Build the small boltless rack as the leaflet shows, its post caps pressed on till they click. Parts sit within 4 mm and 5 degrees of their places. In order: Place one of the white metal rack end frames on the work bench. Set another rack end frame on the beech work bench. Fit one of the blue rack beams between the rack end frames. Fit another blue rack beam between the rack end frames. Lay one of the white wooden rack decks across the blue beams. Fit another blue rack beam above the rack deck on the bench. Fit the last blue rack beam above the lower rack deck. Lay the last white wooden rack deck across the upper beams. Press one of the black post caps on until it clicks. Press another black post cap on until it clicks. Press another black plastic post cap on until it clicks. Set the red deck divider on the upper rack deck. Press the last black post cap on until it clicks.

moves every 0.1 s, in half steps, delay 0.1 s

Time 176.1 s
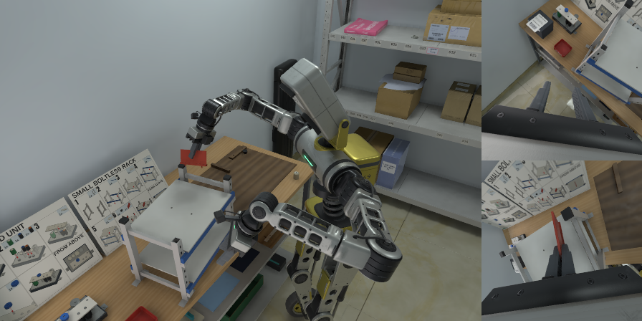C534 R440694537458590488556536574003e491663604 L476695415446584505509500600043e570666384

R476528406528486503500
R475536410530490503500
R475538412532492504500
R475538412532490502500
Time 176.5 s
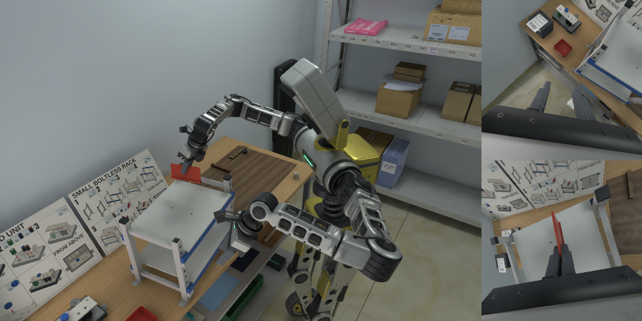C534 R434700516457590504549519585003e481661578 L475695415446584505509500600043e570666384

R478544419530490503500
R482550430526492503500
R488554455516496503500
R491550480506498501500
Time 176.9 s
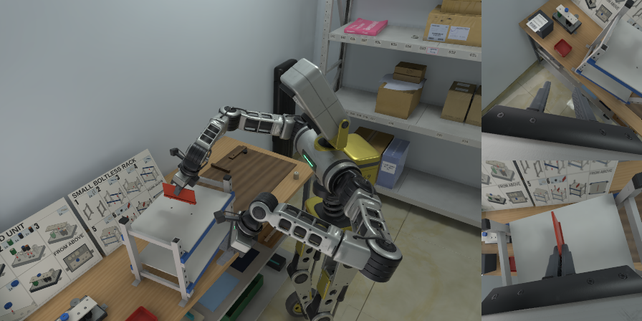C534 R430710499456587520543501590003e480664555 L475695415446584505509500600043e570666384

R496532497e498508489
R500512502500500500500
hold
hold
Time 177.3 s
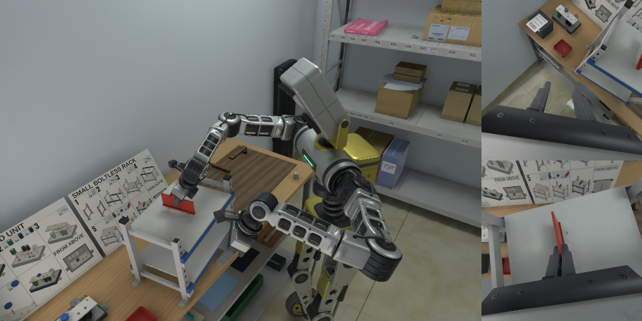C534 R430716498455587521542499591003e479665554 L475695415446584505509500600043e570665384

hold
hold
R501502504
R503504509
R502506511
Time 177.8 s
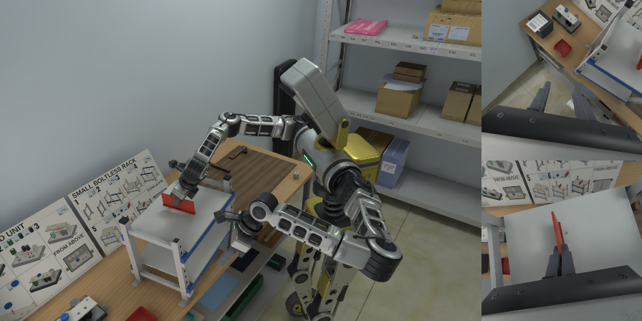C534 R430716499455587521543499590003e479665555 L476695415446584505509500600043e570665384

R503504509
R503504509
R503506509
R503508509502502500500
